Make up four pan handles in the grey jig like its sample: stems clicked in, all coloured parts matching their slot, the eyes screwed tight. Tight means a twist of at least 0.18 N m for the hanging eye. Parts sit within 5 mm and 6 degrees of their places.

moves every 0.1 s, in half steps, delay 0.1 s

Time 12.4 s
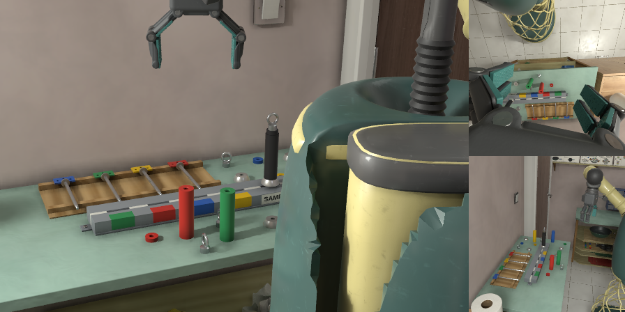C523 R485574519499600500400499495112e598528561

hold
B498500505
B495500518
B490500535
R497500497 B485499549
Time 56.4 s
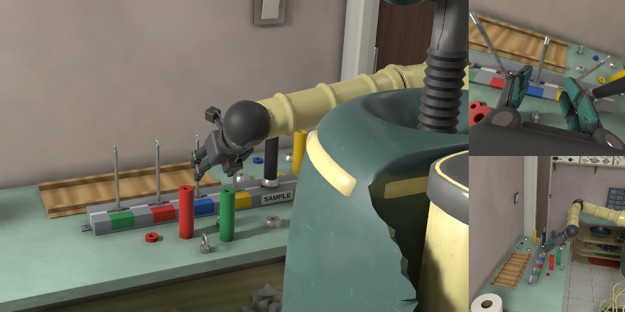C523 R498648589474569568594502534062e625598590

R596520506487514496500
R597522508487514496500
R601522509485516496500
R601522509485516496500e590514475
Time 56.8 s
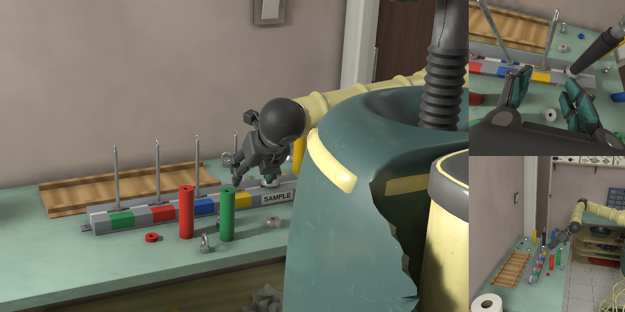C523 R517652591481575563597503525062e644599586

R599522509487516496500e591516471
R599524509487516494500e585514469
R595524508487516494500
R592526506489516495500
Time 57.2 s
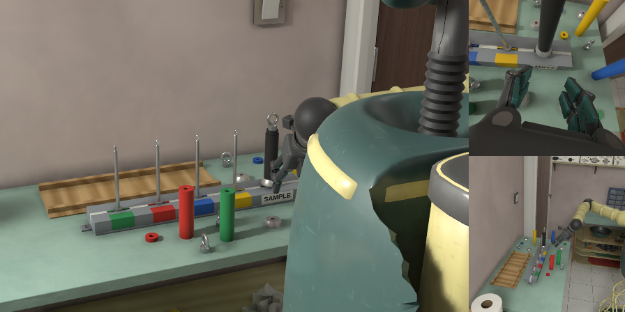C523 R539657592490582557599502514062e663602579

R577530507491514495500
R557528505493510496500
R534522503497506497500
R515510500
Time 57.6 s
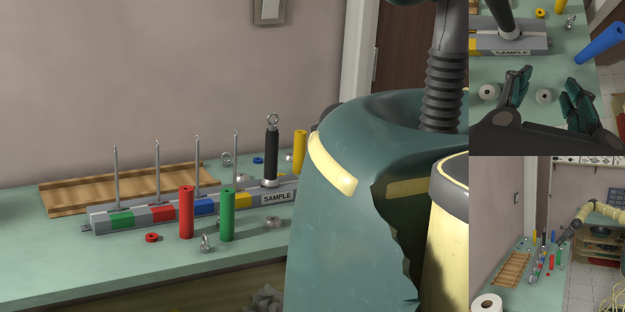C523 R552664593496584553600501506062e674604573

hold
hold
hold
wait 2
R496498501
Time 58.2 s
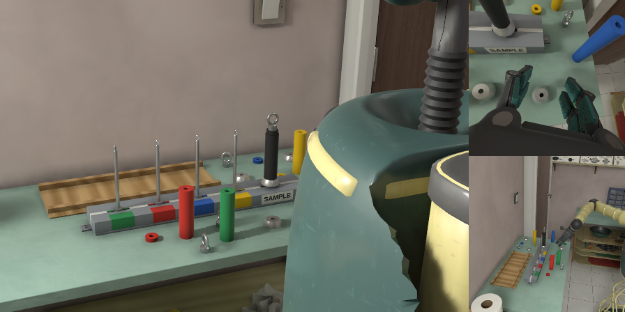C523 R552664593497584553600500506062e674604573

hold
hold
hold
R501522498
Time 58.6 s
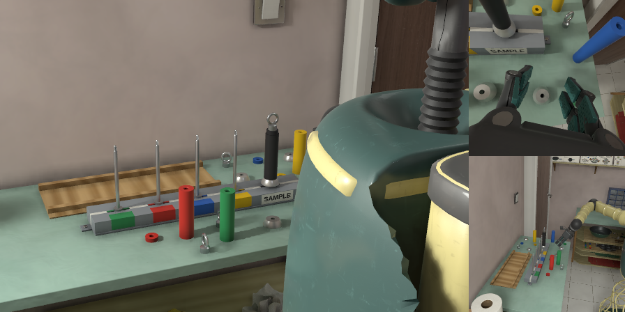C523 R552664594497584553600500506062e673604573

R501544498
R500544500
R500528500e500518500
R501514498e502516499
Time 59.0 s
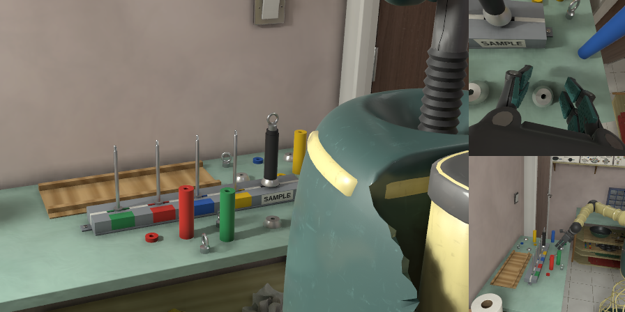C523 R552672594497584553600500506062e673608574

hold
hold
hold
R500500500498500499475
hold
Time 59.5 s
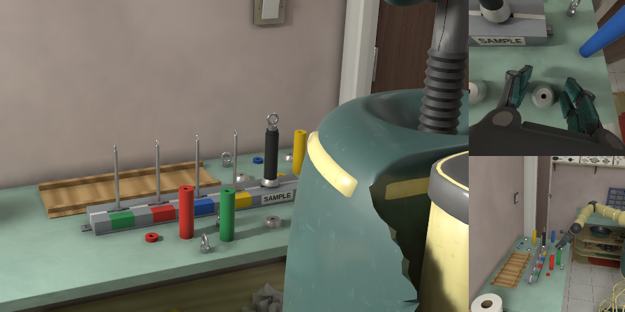C523 R552672593496585553600501506061e673609573

hold
R500504500
R499500502
R499474502
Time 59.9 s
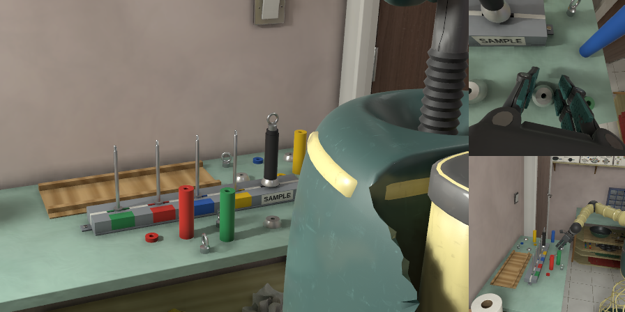C523 R552672593496585553600501506039e673608573

R499440502502500501497
R498412499502500501497
R494398500500500500497
R482396505498500499497e484456506
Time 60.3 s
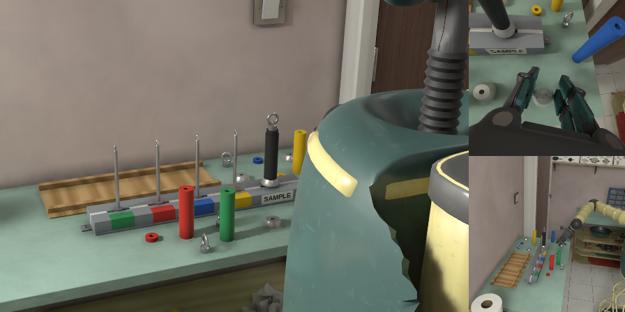C523 R552658594496584553600501506039e674600573

R468398510500500500497e465458513
R452408516501500498497e452458522
R438416520501500498497
R425428525500500500497
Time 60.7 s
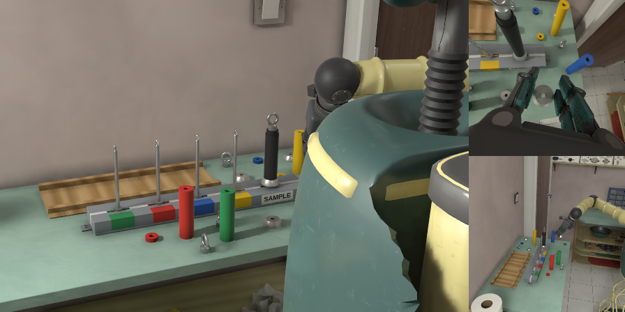C523 R544637596496585553600501506039e664591577

R417436529
R412448532
R407456530e408476526
R404462532e404482524
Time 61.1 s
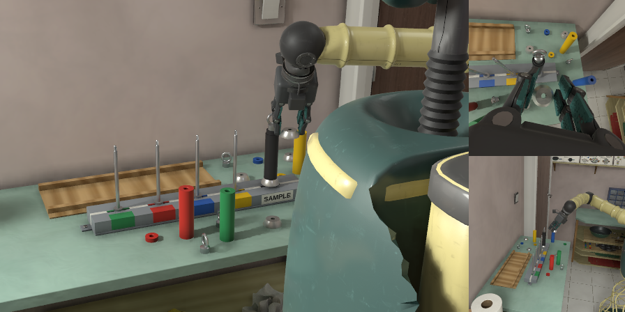C523 R523622604497585553600500506039e645583584

R404466532e403482519
R409480529
R420498526502500501500
R454526516
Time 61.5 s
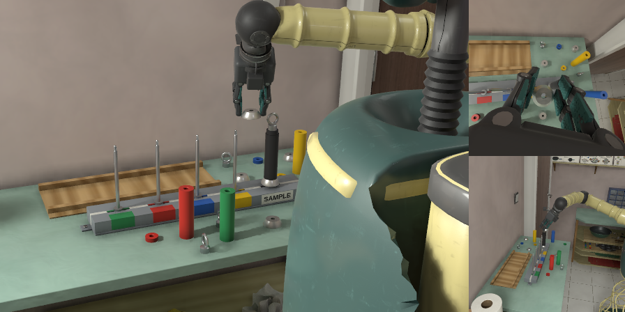C523 R504618611497585553600500505039e626580587

R486546505
R502534501
R502512501
hold
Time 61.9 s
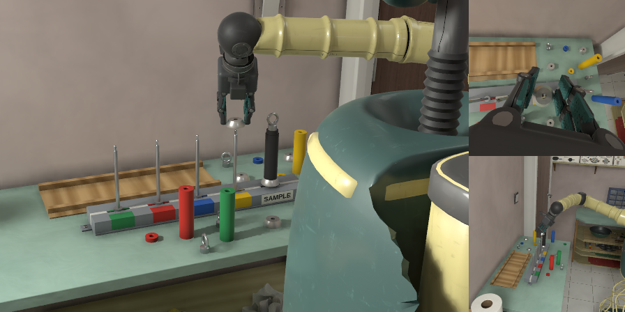C523 R502624612497585553600500506039e624583588

hold
R504500499
hold
R501506498
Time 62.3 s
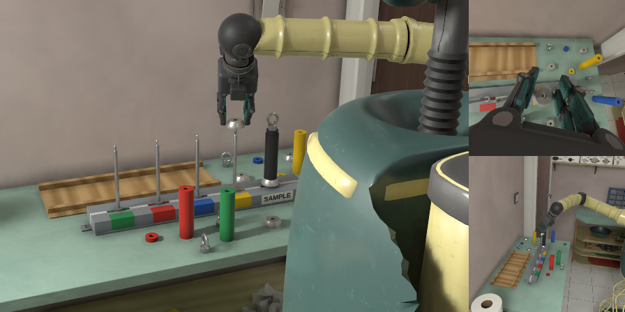C523 R502624611497585553600501506039e625583588

R499520498500498500500
R501534498
R500540500e499526504
R500554500e503534505
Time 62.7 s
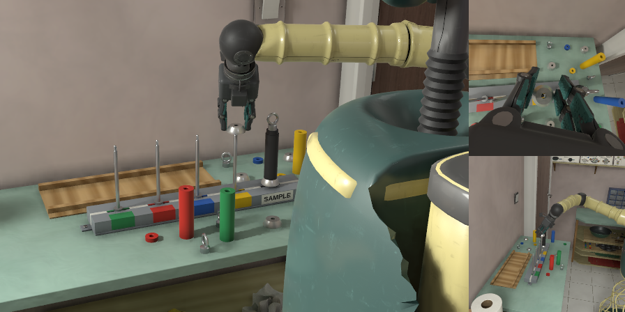C523 R502630611496585553600501507039e625586589

R500574500e503536505
R500586500e503540505
R500592500e496548505
R500588500
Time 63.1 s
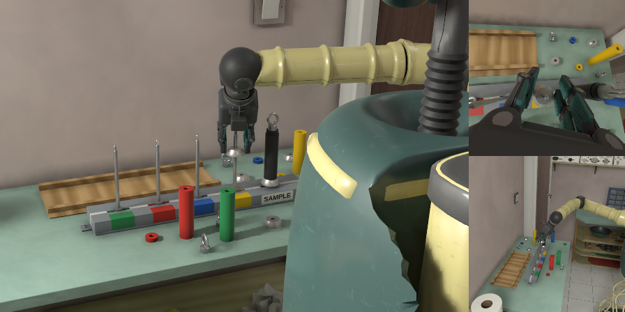C523 R502649611496585553600501506039e625595590

R500574500
R501556498
R501538498
R500520500
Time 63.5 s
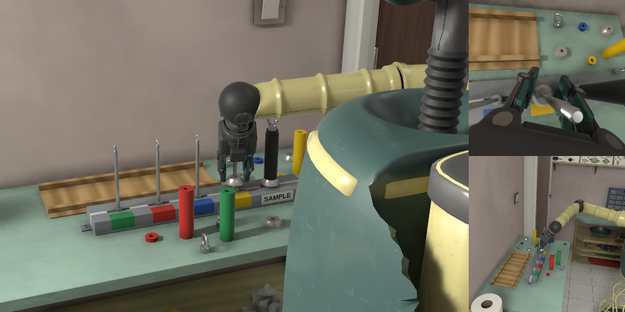C523 R502661611496585553600501506039e624601590

R500506500
hold
hold
R501500498500500500516
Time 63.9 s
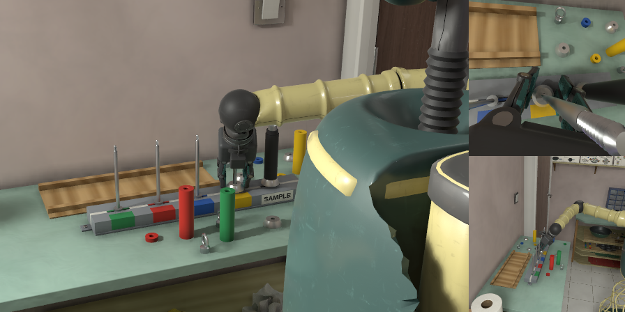C523 R502662611496585553600501506039e624602590

hold
R498500499
hold
R500486492
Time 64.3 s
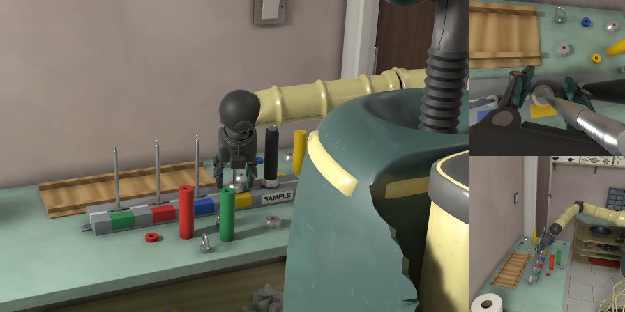C523 R502662611496585553600501506055e624602590

R501462480
R503434474500504500500e494474498
R501410480498512501500
R502400494494520500500
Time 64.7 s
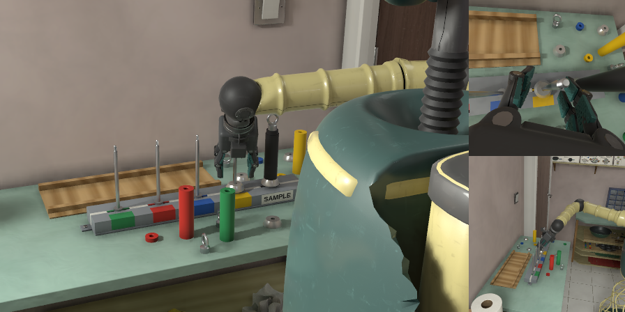C523 R503647607498585552600502501055e624596590

R502394515494528500500
R503408542494532500500
R503432573494534500500
R503466594494534500500e468460495
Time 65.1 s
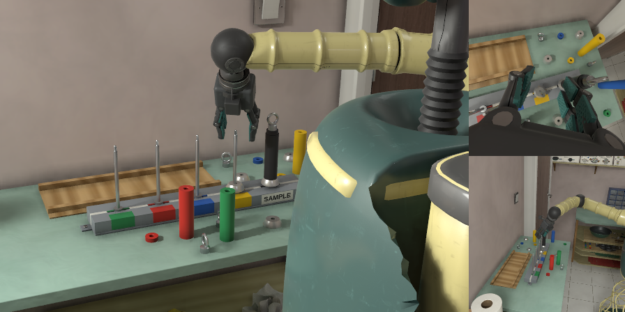C523 R504629618510588546597502477055e620586589

R505494603496530499500e472472496
R509512604500526500500
R517524604500526500500
R530528604501526498500
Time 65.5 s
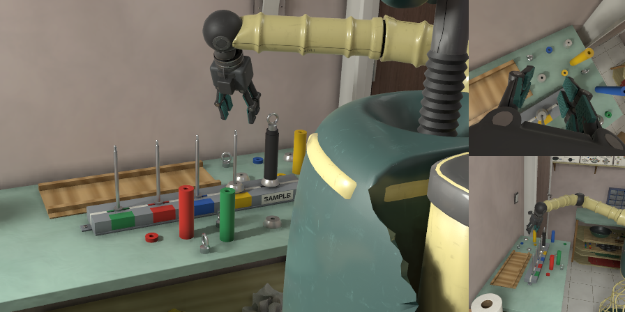C523 R507632641520589541590500456055e614584589

R540528596502526499500
R552528589502526499500
R564526584502526499500
R574526578505524497500
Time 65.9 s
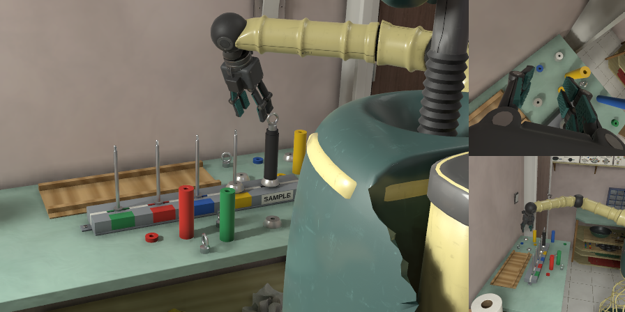C523 R519638661529589536579499439055e612587590

R580528570505524497500e524524503
R582532564505526497500
R583542560505526497500
R573556551505526495500
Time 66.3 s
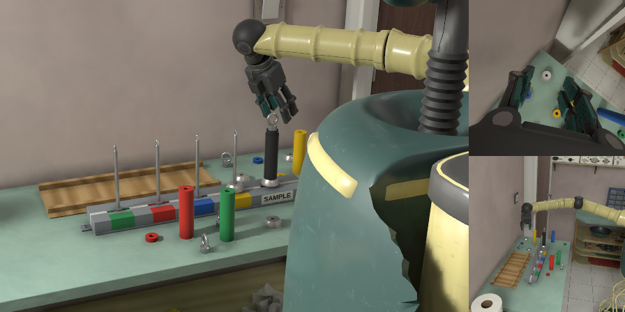C523 R537646675537587532566500425055e617592590

R553574535505526495500
R528582518505522495500
R511572507505512497500
R502548501502506499500
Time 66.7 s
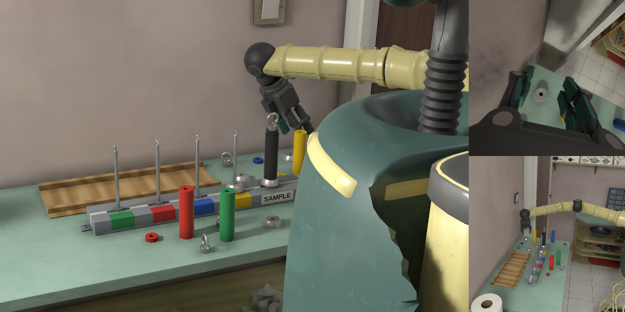C523 R543662679543585529555500417055e615599591

R501520498502502499500
hold
hold
R496498499
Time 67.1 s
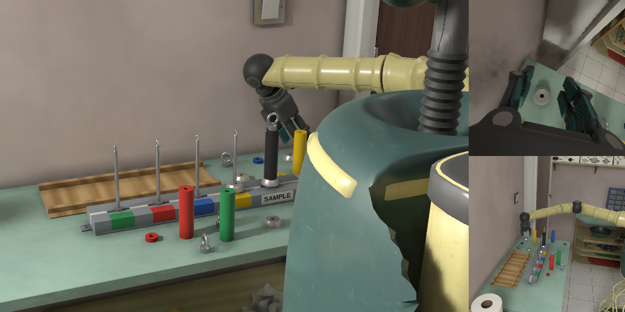C523 R543664678544585530555501416055e615600591

R496512499
R499534498
R501544498
R501534498
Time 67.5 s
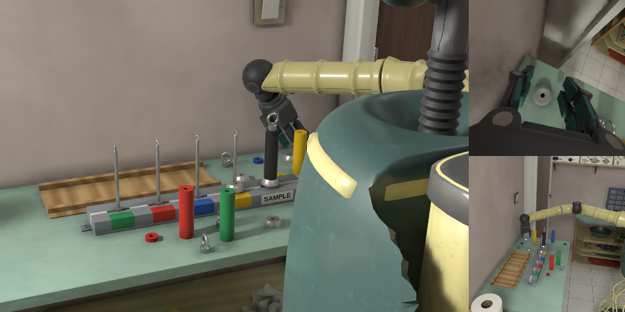C523 R543670678544585529555501416055e614603591

R499520498
R501508498
hold
R498504499
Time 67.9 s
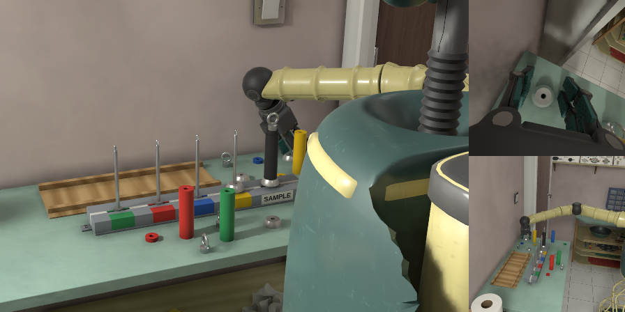C523 R543672678544585530555501416055e614604591

hold
R500504500500500500490
R498504499500500500490
R498504499498500499490
R500504500500500500490
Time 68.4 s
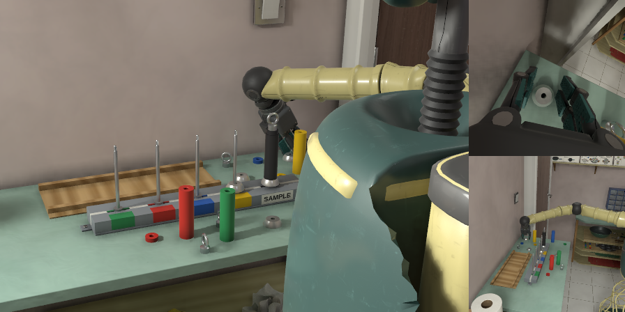C523 R542672678544585529555501416045e614604591

R502504501500500500500
hold
R502488499
R502458499500498500497e508484500
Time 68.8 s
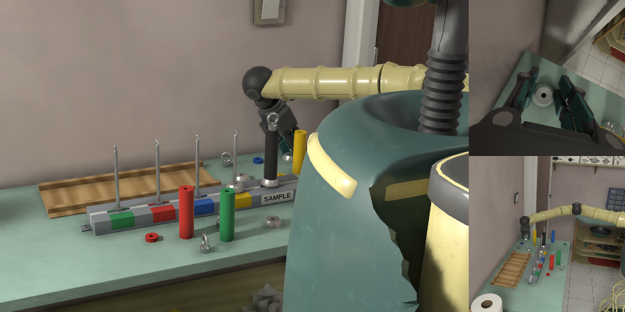C523 R543670678544585529555501417039e614604591

R499424498498492499500e515472498
R494400492498484501500e521458498
R483398479497478503500e526446495
R466412457495474503500e522452494
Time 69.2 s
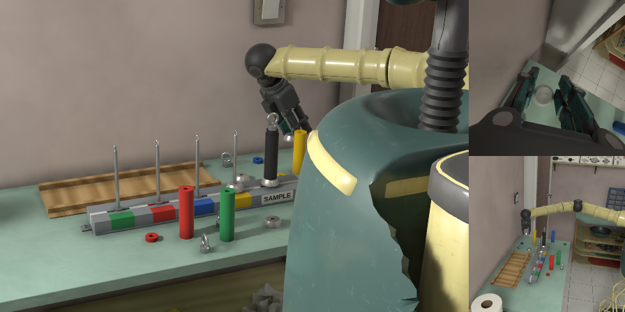C523 R540650675538586533566500425039e619595590

R449424443497474503500e514460495
R440440430498474501500e507468496
R439454421498474501500e503474497
R437464418498476501500e499482498
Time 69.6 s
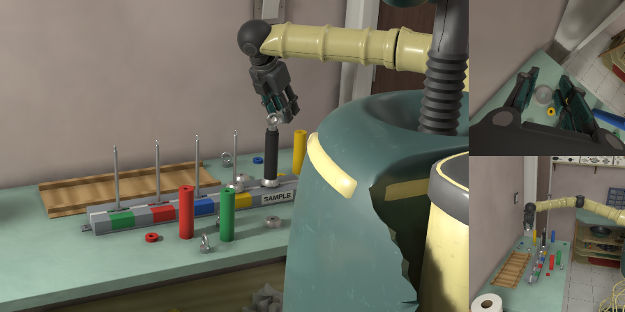C523 R528637659529587539580501439039e622587589

R435470418498476501500
R432474417499478502500
R430476414500478500500
R432476415500478500500
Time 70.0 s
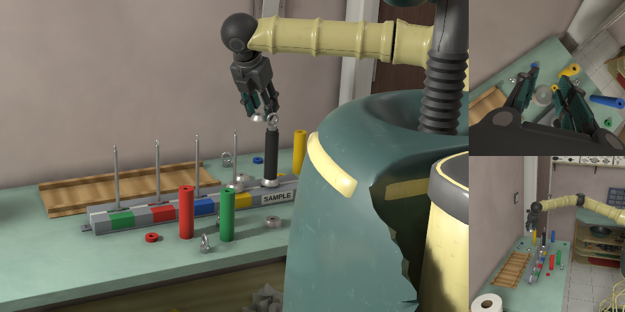C523 R513632641522587544589501454039e619583589

R432476415500478500500
R432476415500478500500e465488499
R432476415500478500500e465490499
R432478415502476499500e461486498
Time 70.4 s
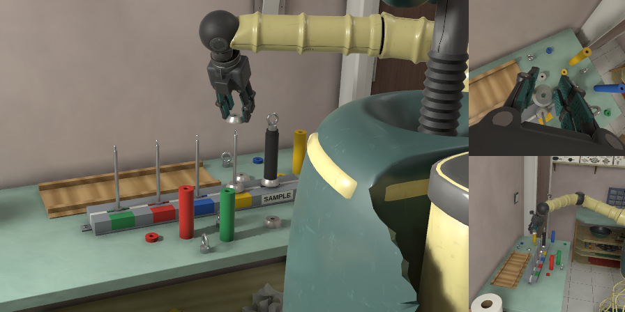C523 R500627625515587548595501468039e612580589

R432480417502476499500
R432484417502478499500
R443490428502482499500
R457500445502486499500
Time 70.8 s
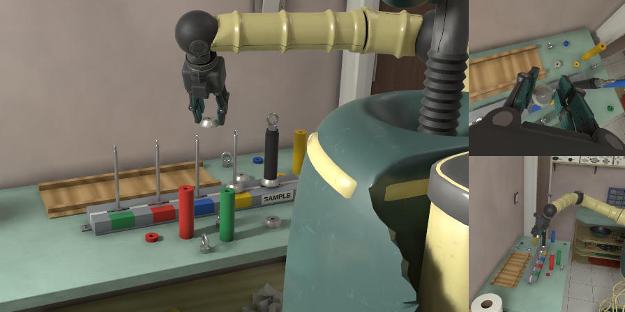C523 R486624607508585552599500484039e601576588

R474506466502490501500
R487506486
hold
hold
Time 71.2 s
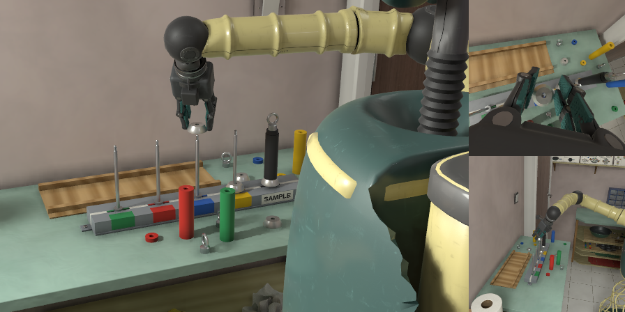C523 R482625603506585553599501488039e599576587

R501498498
hold
hold
R504500501
hold
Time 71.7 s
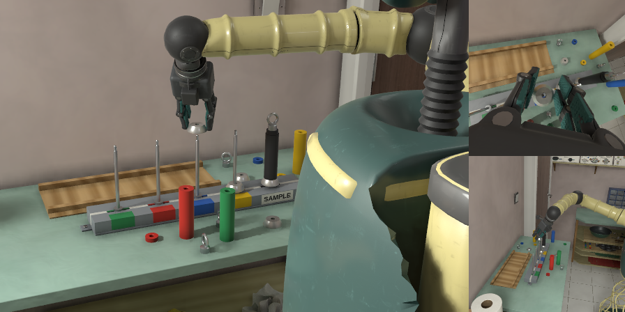C523 R482624603505585553599501489039e599576587

hold
hold
R499512498
R499526496
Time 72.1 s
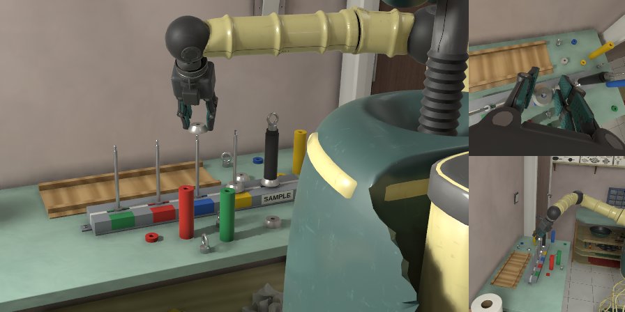C523 R482625602505585553599501488039e599576587

R499538496e498526506
R501544498500498500500
R500562500
R500580500
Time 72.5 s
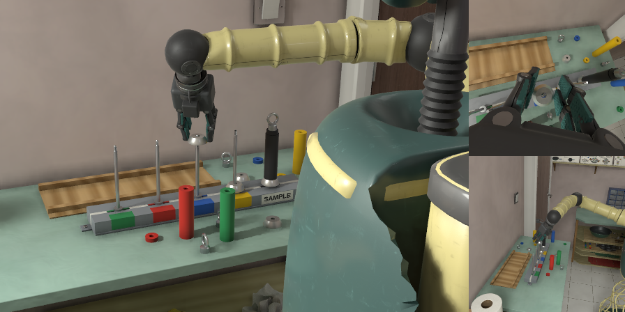C523 R482636602505585553599501489039e599582589

R500590500
R501592498
R501582498e496546505
R501568498e495544505
